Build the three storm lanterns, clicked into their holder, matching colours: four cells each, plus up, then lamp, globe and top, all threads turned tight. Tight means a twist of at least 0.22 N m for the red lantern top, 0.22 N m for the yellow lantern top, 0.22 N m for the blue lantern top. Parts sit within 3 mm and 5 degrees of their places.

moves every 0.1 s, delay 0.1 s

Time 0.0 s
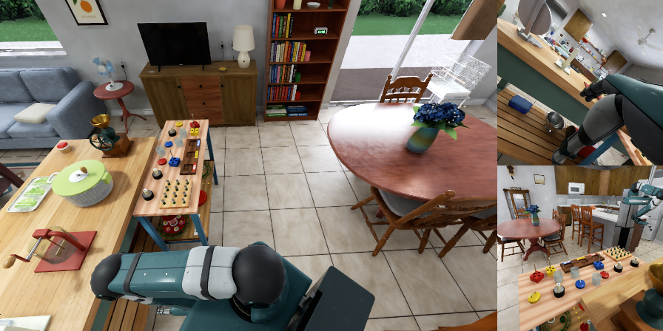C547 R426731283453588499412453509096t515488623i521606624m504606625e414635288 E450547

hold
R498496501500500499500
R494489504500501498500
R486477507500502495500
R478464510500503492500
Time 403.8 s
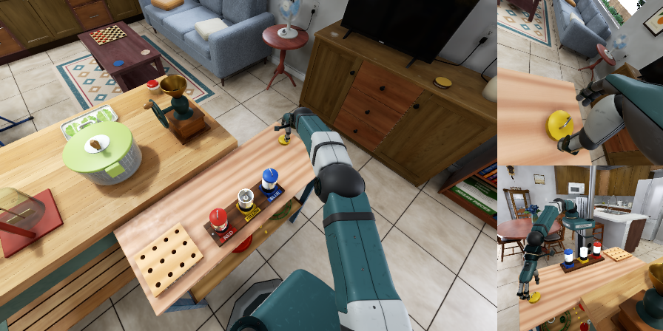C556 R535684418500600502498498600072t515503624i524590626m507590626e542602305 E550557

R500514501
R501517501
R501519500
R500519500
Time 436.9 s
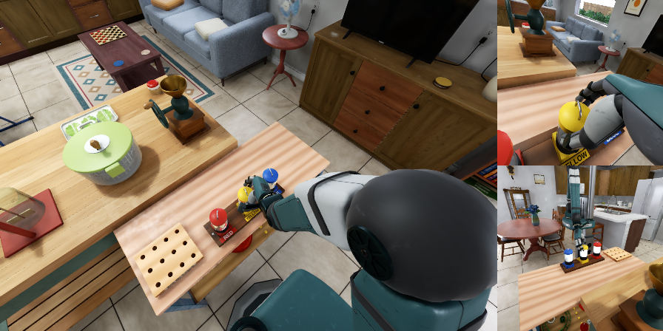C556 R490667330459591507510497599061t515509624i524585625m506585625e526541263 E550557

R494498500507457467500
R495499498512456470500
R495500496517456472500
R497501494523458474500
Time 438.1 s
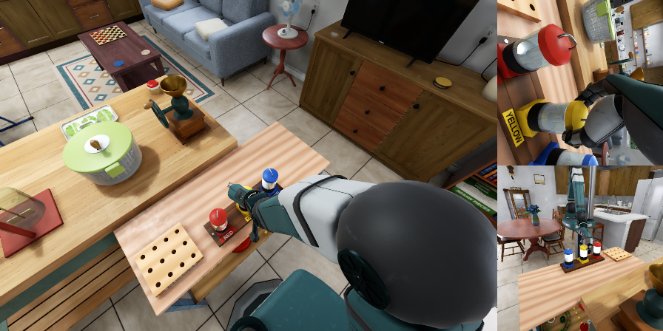C556 R490667329520593531421497562048t514516624i524579625m506580624e524540260 E550557

R503499504480543527500t503515498i499491499m500492499
R505500502485544529500t503511499i498494500m500494500
R506501501490543532500t503508499i498496500m500496500
R506502499496542535500t502506499i499497499m500497500
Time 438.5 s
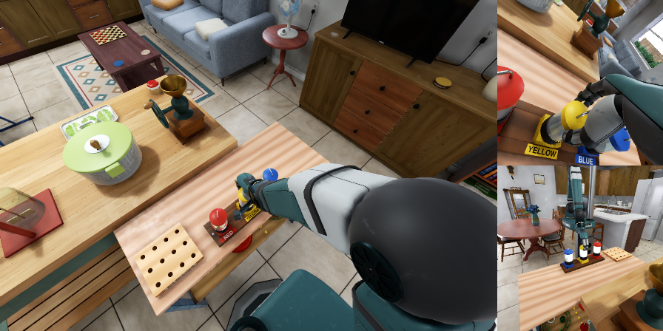C556 R490666330493600500468498595048t514516624i525578625m506579625e526540261 E550557

R507503498500538536500t501504500i500498500m500498500
R506502498503528530500t500502500i500499500m500499500
R504502498504516520500t499499500i500501500m500501500
R501501499501503504500t500497500i500503500m500503500
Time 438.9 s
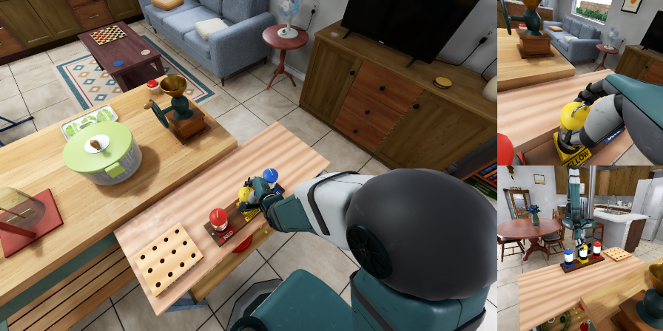C556 R490667329448584514523498597050t515514624i524579626m506580625e526542264 E550557

R498499501498491488500t500495500i500505500m500505500
R496497502497477474500t500494500i500506500m500506500
R495497502498466466500t500496500m500502500
R494497502502460465500t500499500i500501500
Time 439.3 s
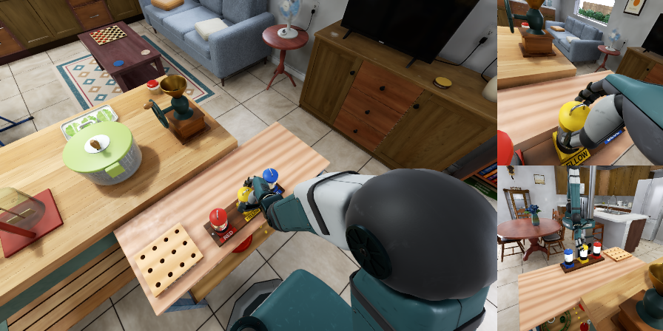C556 R490667330458591507510497599059t515510624i524584626m506585625e526541263 E550557

R494498500507457467500
R494499498512456470500
R495500496517456472500
R497502495523458474500
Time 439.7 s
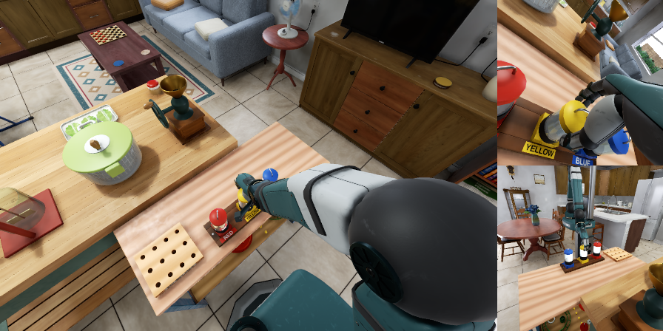C556 R490666330510599510441497581061t515509624i524585626m506585625e524540260 E550557

R498503493527462477500t500506500i500496500m500495500
R499503494524472483500
R499502496517483490500i500496500m500496500
R500500499503497498500t501505500i499497500m500498500
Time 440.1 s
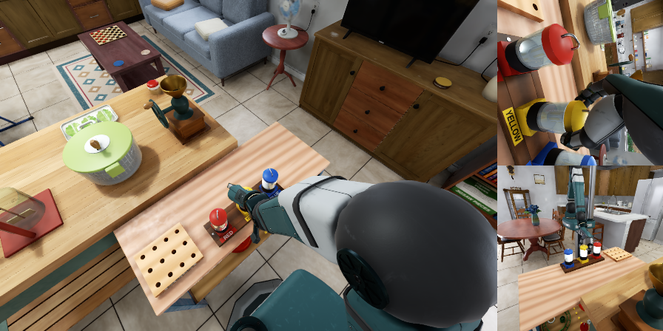C556 R490667329523584549411498545054t515513624i524582626m506581625e522541261 E550557

R500499502489510506500t501517498i499492499m500492499
R501497505479524514500t502527494i499487498m500487497
R502497506473535521500t502523495i499490498m500489497
R502498506475541525500t502515497i499493499m500493498
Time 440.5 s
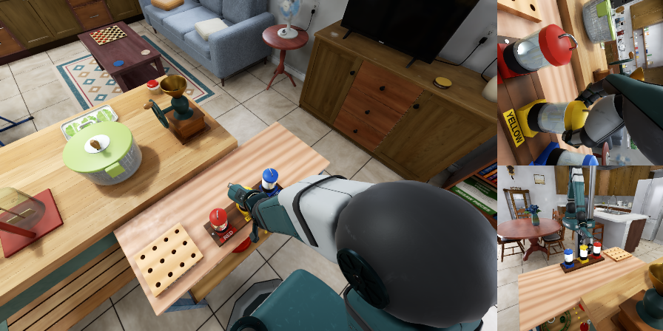C556 R490667329522590537417497556048t514516624i524579625m507579625e523541260 E550557

R503498504480543527500t502510499i499496500m499495500
R504499502486544529500t502507500i500498500m499497500
R506500501490544532500t502505500i500499500m500498500
R506502499496542535500t502503500m500499500
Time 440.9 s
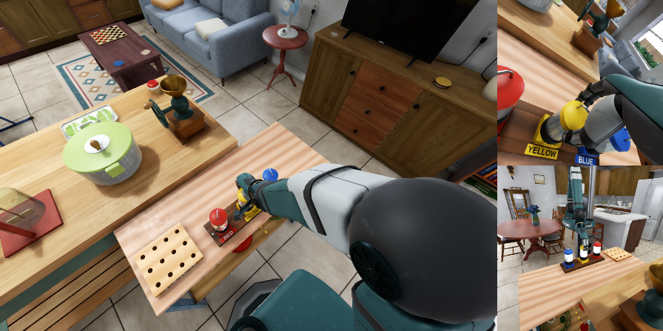C556 R490667330492600500468497595050t514515624i524580626m506580625e526540261 E550557

R507503498500537536500t501502500i500499500
R506503497503527530500t500501500i500499500m500499500
R504502498504517521500t500499500i500501500m500501500
R502501499502508511500t500497500i500503500m500503500
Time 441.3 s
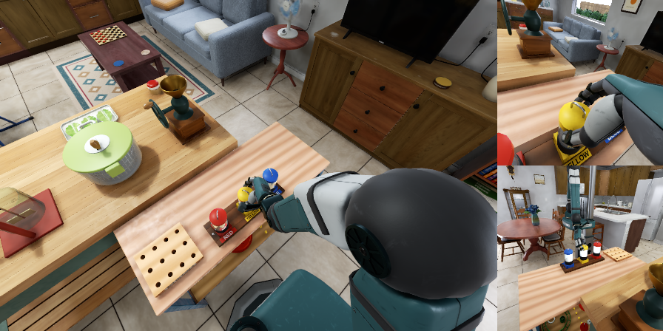C556 R490667329448584514522498597051t515514624i524580626m506580625e526542265 E550557

Rt500495500i500505500m500505500
hold
R501501500500500500500i500502500m500501500
hold
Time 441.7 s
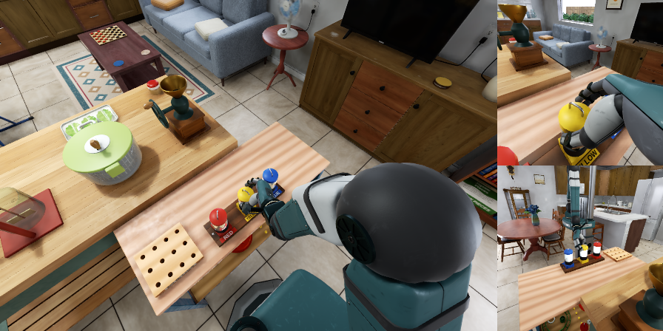C556 R490667329441579519530499596060t514510624i524585626m506585625e525544267 E550557

hold
R499498500499495493500t501500500
R498498501497488484500
R495497502496477473500
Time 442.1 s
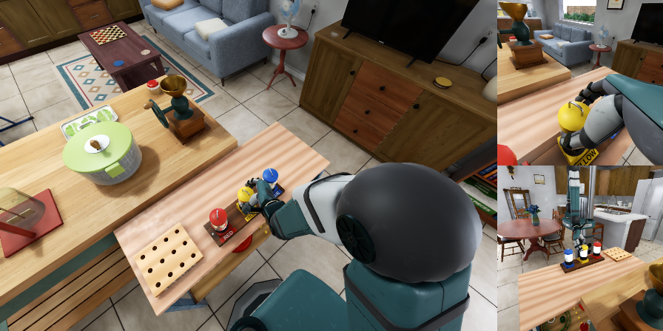C556 R491667329444581517527498596061t515509624i524585626m506585625e526543266 E550557

R494497503498467466500
R494497502502461465500
R494498500506458468500
R495499498512457470500
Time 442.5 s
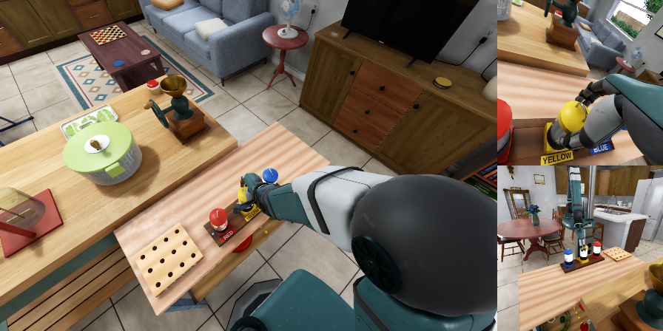C556 R490667330483599499481497598061t515509624i524585626m506585625e526540261 E550557

R495500496517457473500
R496501494522459475500
R497502493526462477500t500505500i500496500m500495500
R499503494523472483500
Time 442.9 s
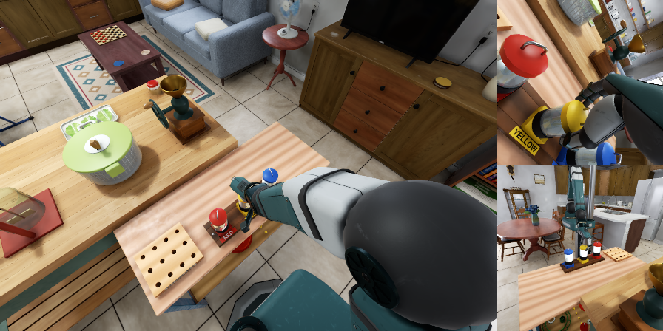C556 R489667329519595526425497566061t515509624i524585626m506585625e524540260 E550557

R500502497516483490500i500496500
R500500500503497498500t500508499i500497499m500497499
R500499502490510506500t501525495i499489498m500489497
R501498504479523514500t503539489i498482497m499481495
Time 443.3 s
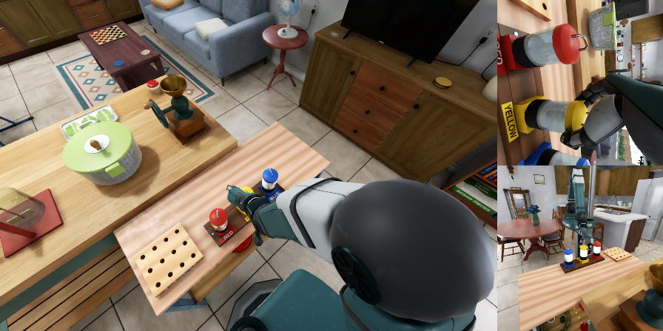C556 R489667329523583551410498543052t515513624i524580625m506581625e522541261 E550557

R501497505474534520500t503532492i498486498m499484496
R502497505476540525500t503526494i499486498m500486497
R504498504481543527500t503518497i499490499m501490499
R505499502486543529500t503512499i499493500m501493500
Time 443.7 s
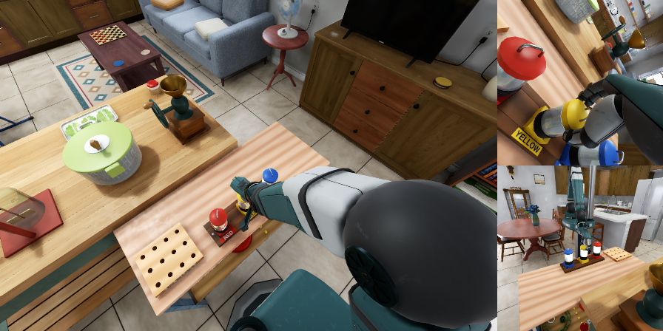C556 R490667329507599507446498584047t514516624i524579625m506579624e525540261 E550557

R506500501491543531500t503509499i499495500m500495500
R506501499496541535500t503507500i499496500m500496500
R506503497501537536500t502505500i499498500m500498500
R505503497503527530500t500502500i500499500m500499500
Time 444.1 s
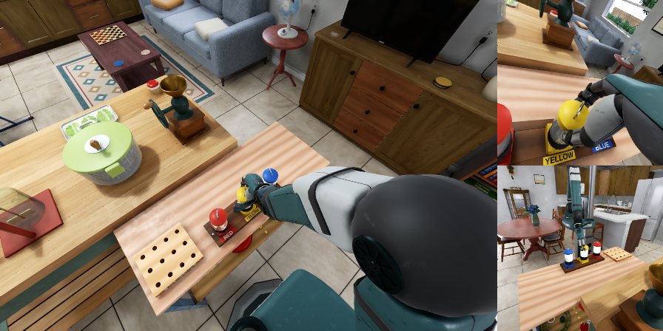C556 R490667330461592505507497600049t515515624i524579626m506578625e526542263 E550557

R503502498503516520500t499500500i500501500m500501500
R501501500501503504500t500498500i500503500m500503500
R499499502498492489500t500496500i500505500m500505500
R496497502497480476500t501493500i500506500m500507500
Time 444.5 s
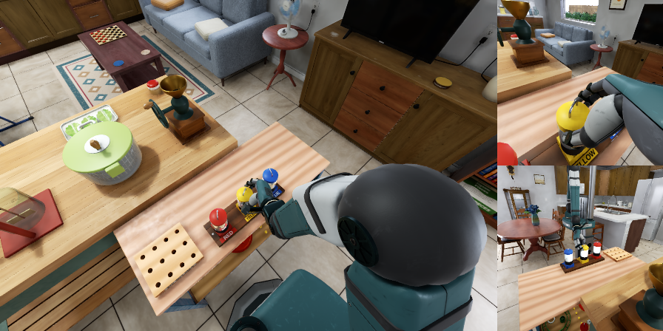C556 R490667329444581517526498596052t514513625i524581626m506580625e526543266 E550557

R495497502497469468500t501495500i500502500
R494498502501463466500t501498500m500501500
R495498500505461469500
R495499498510460472500t500501500
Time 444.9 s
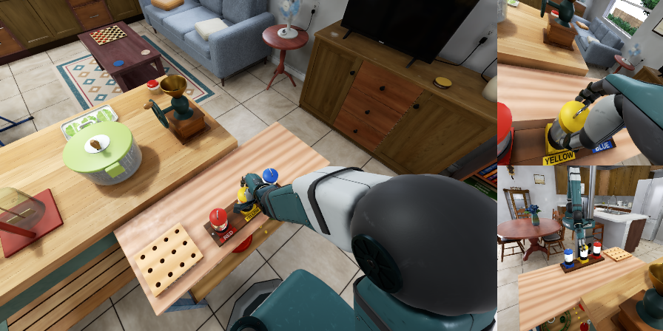C556 R490667330480598500484497599063t515507625i524585626m506586625e526541262 E550557

R495500497514460474500
R496501496518460475500
R497501495521463477500t500504500i500497500m500495500
R498501495519472484500
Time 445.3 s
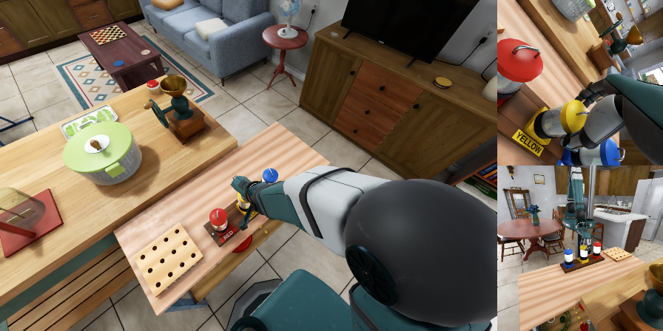C556 R490667329517597520430498571062t515508625i524585626m506585625e524540260 E550557

R499501496514484491500t500504500i500496500
R500501499503497498500t500499500i500501500m501500500
R501500502491510505500t501512499i499495499m500494499
R501498504483523514500t502528495i499487498m500487497
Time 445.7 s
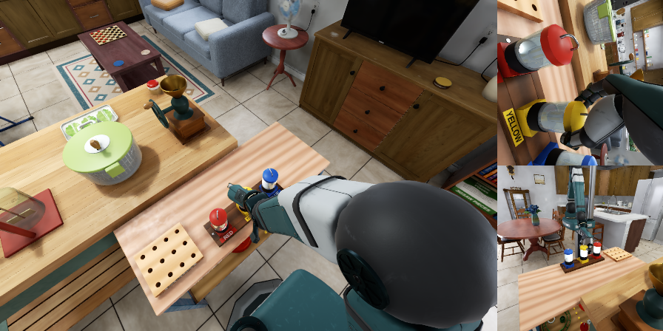C556 R489667329523587543413498550055t515512625i524582626m506580625e523541260 E550557

R502498505479534520500t503541488i498479496m499480494
R503498505480539524500t503533491i499484497m499484495
R504499503484540526500t503524495i499488499m500488498
R505500501489540528500t503516497i499493499m501492499
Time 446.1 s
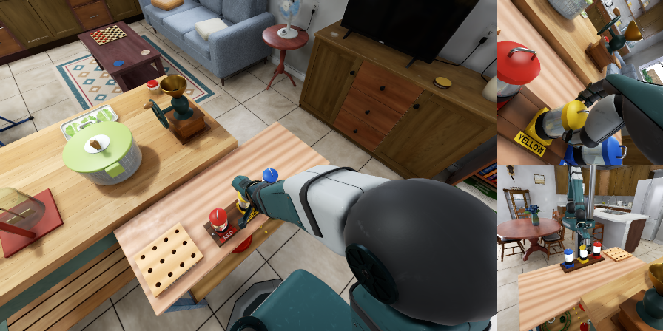C556 R490667330504600505451498587047t514516624i524579625m505578624e525540261 E550557

R505501500492540530500t502509499i499497500m501495500
R505502498497538533500t502506500i499498500m500497500
R506502497501534534500t501504500i499499500m500498500
R505502497503525528500t500502500i500499500m500499500
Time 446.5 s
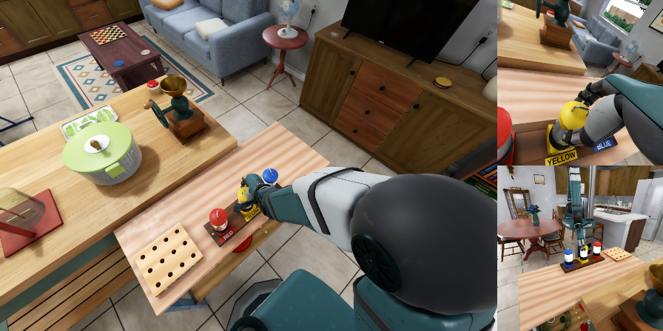C556 R490667329465594503502497600049t515515624i524579626m506579625e526541262 E550557

R504502498504515519500t499500500i500501500m500501500
R502502499503507510500t500498500i500503500m500503500
Rt500496500i500505500m500505500
Rt500493500i500506500m500506500
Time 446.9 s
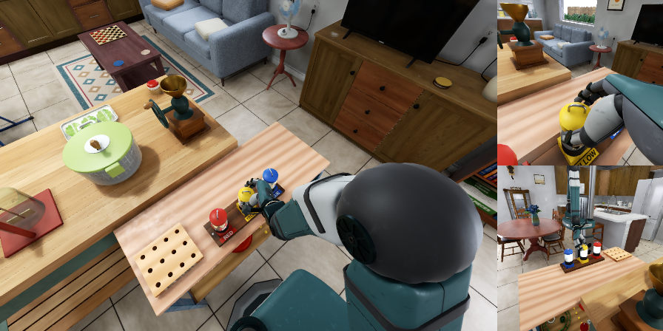C556 R491667329442579520529498596053t515513625i525582626m506581625e525544267 E550557

Rt500495500i500503500m500503500
Rt501498500i499500500
R500500500499499499500
R499499501498495493500
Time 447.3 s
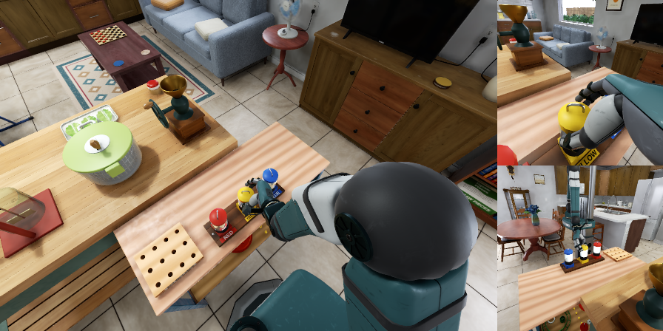C556 R491667329441579520529498596063t515508625i524586626m506585625e525544267 E550557

R498498502497489486500
R496497502496479475500
R495497502497469467500
R494497501501462466500
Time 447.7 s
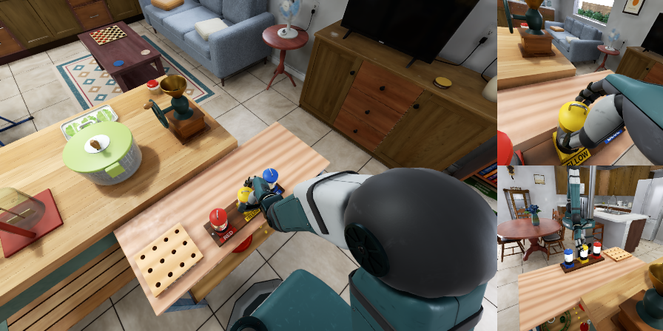C556 R490667330458590507512497599062t515508625i524585626m506585625e526542263 E550557

R494498500506459468500
R495499499511459471500
R495500497515459473500
R496501495520459475500
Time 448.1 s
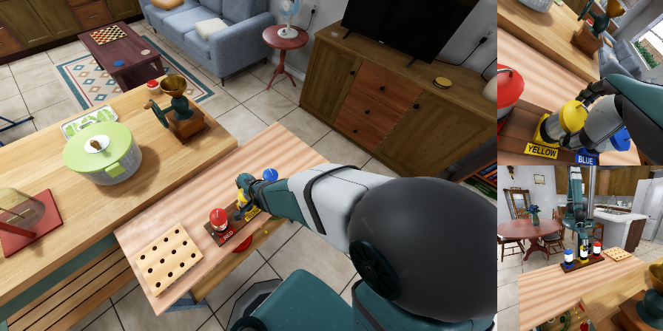C556 R490667330503600504453498588062t515508625i524585626m506585625e525540261 E550557

R497502494523462477500t500504500i500497500m500495500
R499502495521472483500
R500501496515484490500t500504500i500496500m500495500
R500500499503497499500t500499500i500500499m501500500
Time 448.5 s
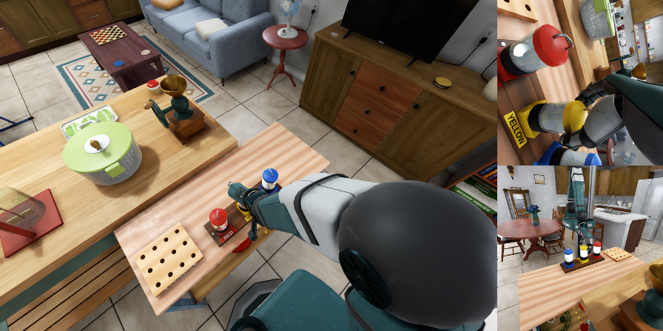C556 R490667329523588542414499550057t515511625i524583626m506582625e523541260 E550557

R500499502491510506500t500512499i500495499m500494499
R501498504481523514500t502528495i499487499m500487497
R502498505476534520500t503541487i498480497m499480494
R503498505478539524500t503533491i499486498m499483496
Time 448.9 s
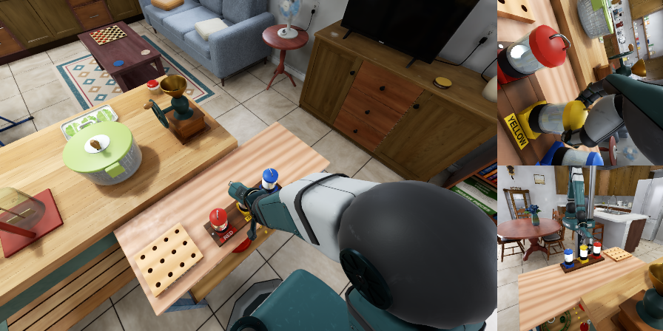C556 R490667329521593531421498561049t515515625i524579625m507580625e523540260 E550557

R504499504483541526500t503528494
R505500502488542528500t503519496i499490498m500487498
R505501500492541531500t503512498i499493499m501491499
R505501498497539534500t503509499i499495500m501494500
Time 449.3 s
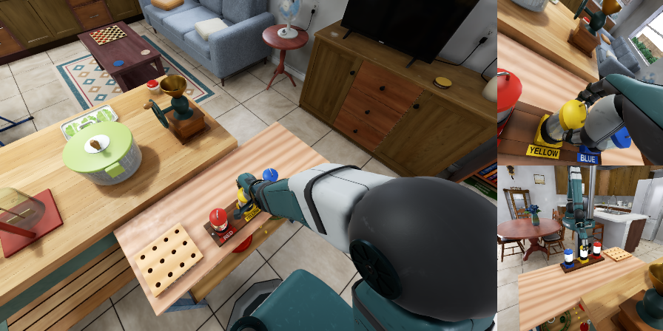C556 R490667330490600499471498596047t514516624i524578625m505579625e526540261 E550557

R506502497501536535500t502506500i499497500m501496500
R505503497503526529500t500503500i500499500m500499500
R503502498504516520500t499500500i500501500m499501500
R501502499502508510500t500498500i500503500m499504500
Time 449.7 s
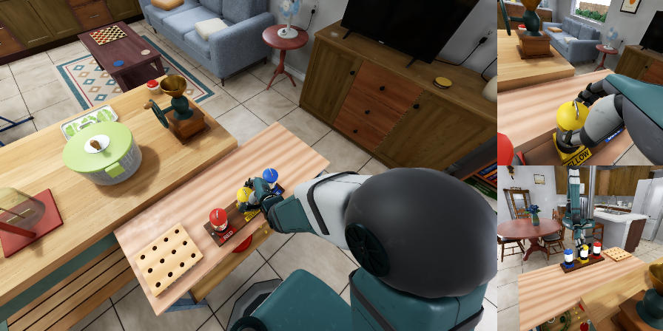C556 R491667329445582516525498597050t514514625i524579626m506579625e525544266 E550557

Rt500496500i500504500m499505500
Rt501493500i500507500m500507500
R501500500501500500500t501495500i500504500m501505500
Rt501498500i500501500m501501500
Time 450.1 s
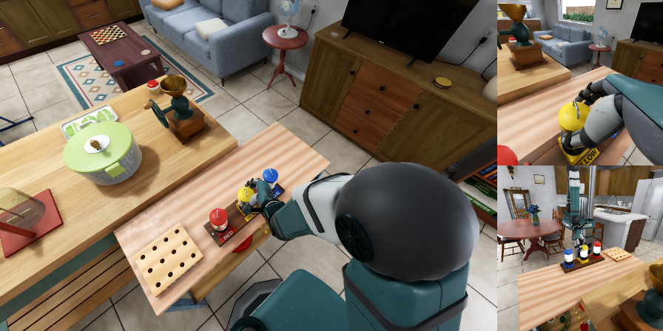C556 R491667329441579519529499596059t514510625i524584626m505584625e525544267 E550557

R500500500500500500500t501501500
R500499500499499499500t501500500i500501500m501500500
R499498501498495493500t501508500i499497500m500496500
R498498501497488485500t500501500i500501500m500499500
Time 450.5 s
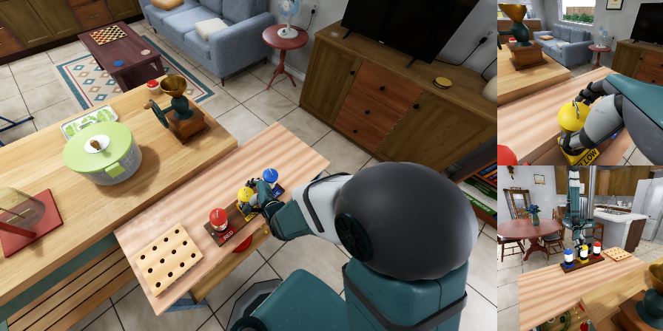C556 R491667329442579519529498596062t515508625i524585626m506585625e525544267 E550557

R495498502497478474500t501511499i499495499m500494499
R494497503498467467500t500498500i500500499m500501500
R494497502501461465500
R494498500506458467500t499494500
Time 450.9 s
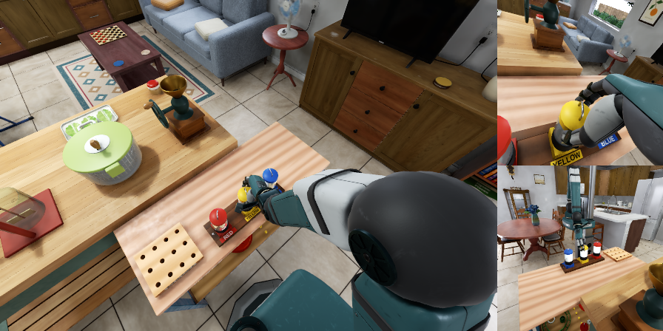C556 R490667330470595502497497600053t516514624i523582625m506582625e526541262 E550557

R495499498512457470500i500501501
R495500496516458473500t500499500
R497501494522459475500
R497502494525462477500t500506500i500494500m500494500
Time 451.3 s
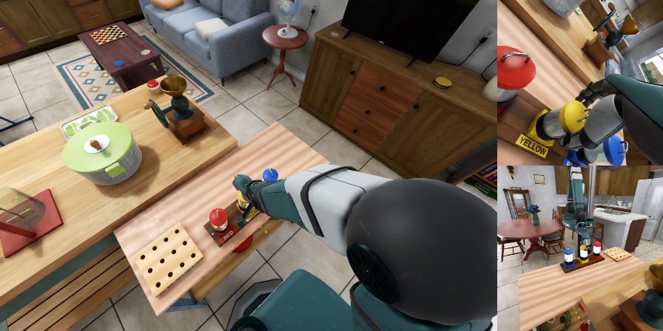C556 R490667330513598513437498577061t515509624i524585626m506584625e524540260 E550557

R499502494522472483500t500512500i500489500m500488500
R500502496517483490500t500512500i500489500m500488500
R500501498509491495500t500501500i500500499m500501500
R500501499503497498500t501521496i499492498m500493497
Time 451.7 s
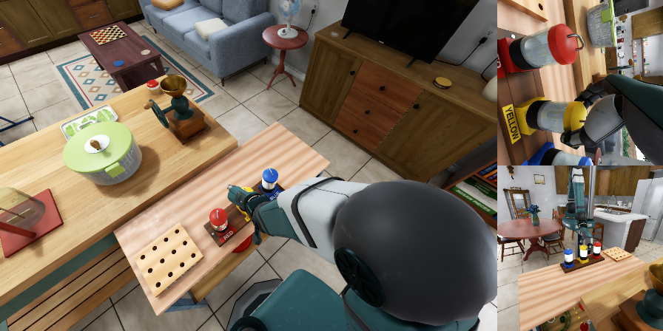C556 R490667329523582552410498543051t515513625i524579626m506578626e522541261 E550557

Rt503541488i498482496m500483494
Rt505552479i497473494m499474491
Rm499474491
R499500501499501501500t506551478i497471492m499471489
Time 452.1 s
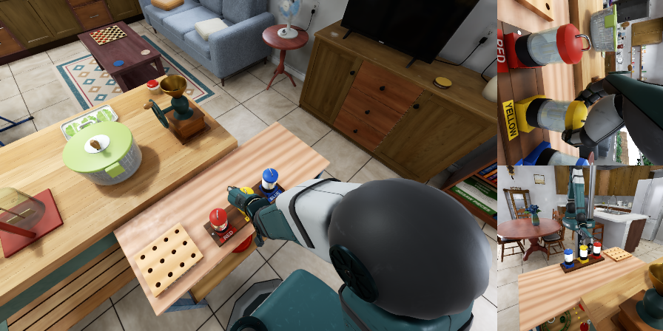C556 R490667329523581555408499540047t515516624i524579625m506579625e522542261 E550557

R499499501495505503500
R499499502489510507500
R499499503484518511500
R499498504480525515500
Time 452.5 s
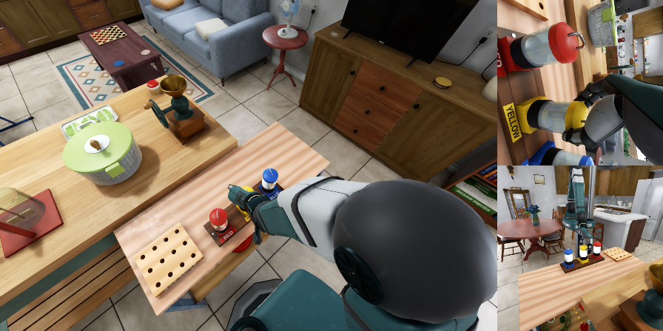C556 R490667329523588542414499550046t513516624i525576625m506578625e523541260 E550557

R499498503480529518500t509552477i496474493
R500499503483531519500t509553477m500473491
R501500502486531520500
R502500501489530519500
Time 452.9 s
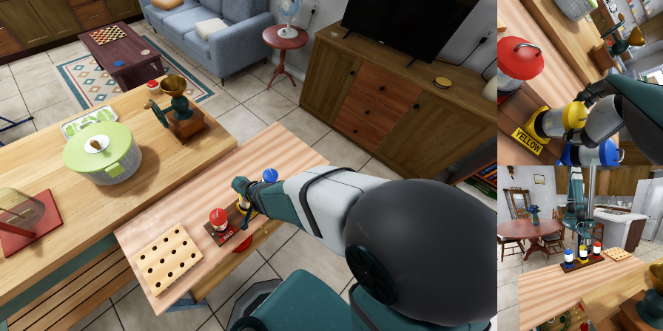C556 R490667330509599508444498583045t512516624i526575625m506577624e525540261 E550557

R502501500492525516500t511551478i495476493m500473491
R501501500495518513500t513549480i495478494m499474492
R501501500498510507500t514548481m499475492
R500501500t515547482i495479494
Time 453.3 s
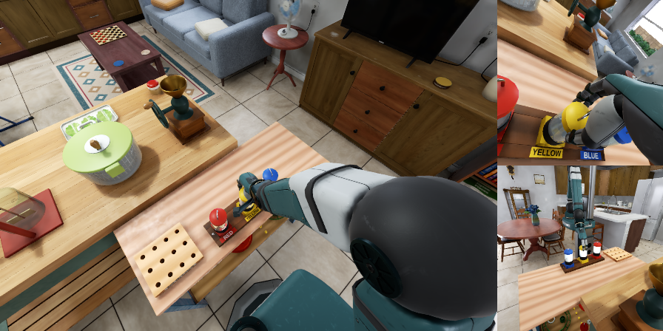C556 R490667330490600498472499596045t509517624i526574625m506578624e526540261 E550557

R500501500500501501500t515546482
Rm500475493
R500501500500502501500
R500501500499505504500t514547481m500475492
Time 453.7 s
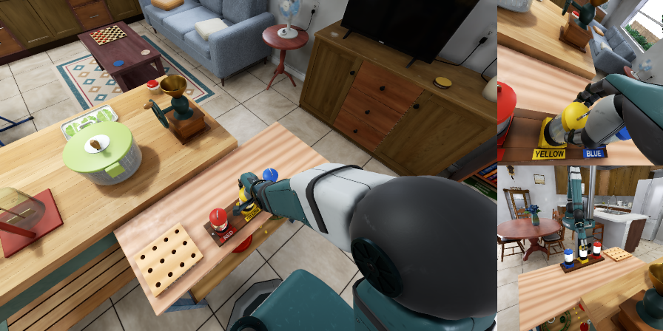C556 R490667330488599498474499597045t511516624i525575626m506578624e526540261 E550557

R501501499499509507500
R503501499499512510500
R503502500499514511500t515547481i496477493
R503502500499513511500
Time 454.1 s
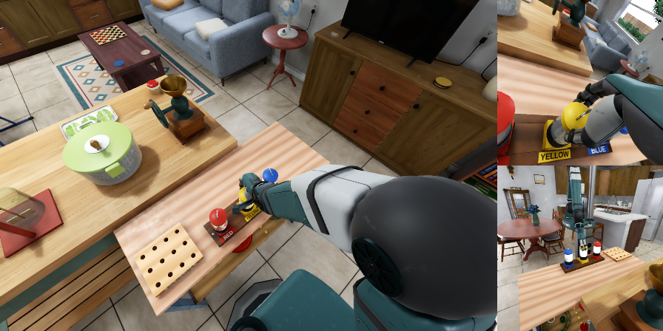C556 R490667329480598498485499599045t511517624i525575626m506578624e526540261 E550557

R503501500500511509500
R503501501500507506500t515548480m499474492
R503501501
Rt516549479i496476492m499473491
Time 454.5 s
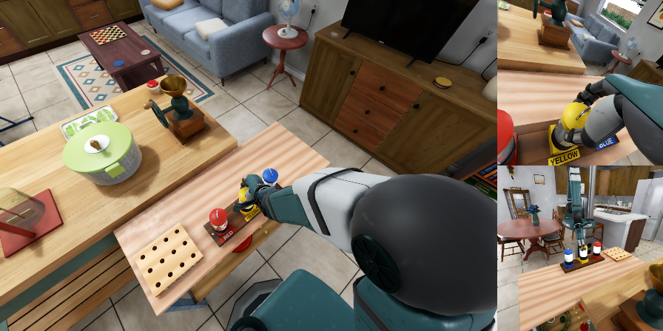C556 R489667329469595501499499600045t512517624i525575626m506579624e526541262 E550557

hold
Rt513538487i497482495m500479494
R503501501500500499500t504514498i499494499m500493499
R503501501500498498500t499499500i500501500m500501500
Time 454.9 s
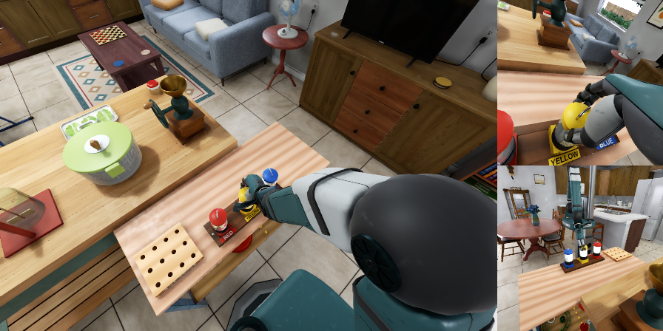C556 R489667329469595501498499600045t512517624i525575626m506579624e526541262 E550557

R502501501500499498500t499497500i500503500m500503500
Rt500496500i500505500m500504501
Rt502490500i499510500m500511501
Rt503491500m500508501
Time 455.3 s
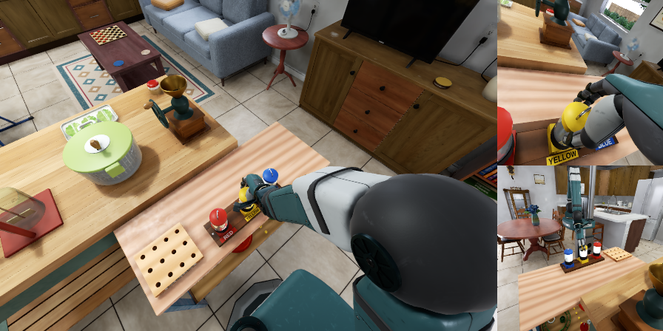C556 R490667329471596500496499600054t512512624i525580626m506583625e526541262 E550557

R501499500t502497500i499504500m500502500
R501497500t501502500i499499500m500495500
R500493500
R500489500501498499500t501503500
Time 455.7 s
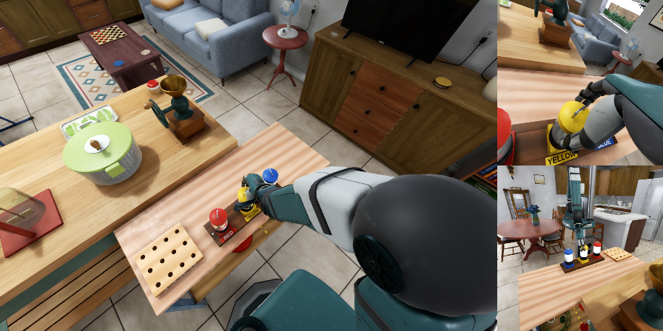C556 R490666330471596500497499600063t514508624i524585626m506586626e526541262 E550557

R499488500501493495500
R498490500501487490500
R497493500503482487500
R497495500504480485500
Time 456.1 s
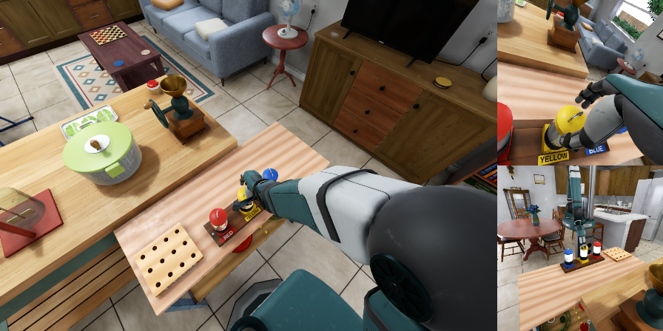C556 R490662330481598499483498598060t515510624i524584626m506584626e528538258 E550557

R497496499504482487500
R498497499504486491500t500506500i500495500m501494500
R499499499503492495500t500505500i500498499m500497499
R499500500t501524496i499489498m500488497
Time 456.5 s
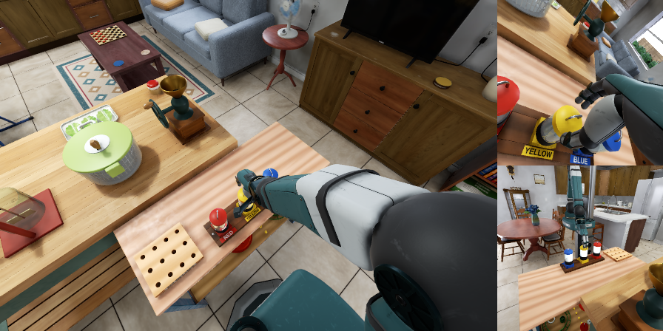C556 R490661330498600503459497591054t515512624i524582626m506581626e527538256 E550557

Rt500504500i500495500m500495500
Rt500502501i500496501m500496501
Rt500507499i500495500m500496500
Rt503530491i499484497m500486496
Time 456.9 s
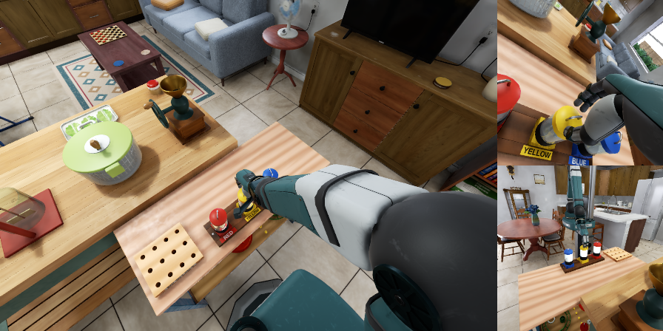C556 R490661330499600503458497591039t515521624i523575626m506575625e527538256 E550557

Rt500497500i500499500m500499500
Ri501504501m500504502
Rt498481504
hold
